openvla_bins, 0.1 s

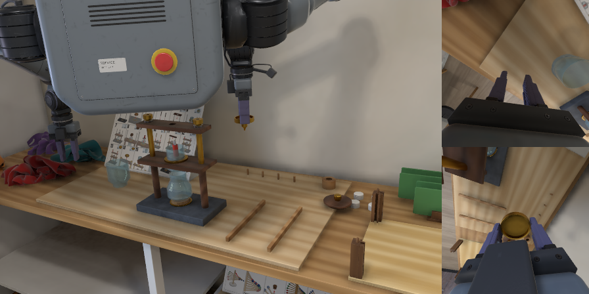R 71 -92 1261, 7 94 33, 0 -33 94, 61. L -528 34 1442, 6 95 32, 100 -6 -1, 35. Base. Camera 611, -7 -94 -33

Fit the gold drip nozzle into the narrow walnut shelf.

111 119 120 128 128 128 139 128 128 128 128 128 128 96 128 128 128
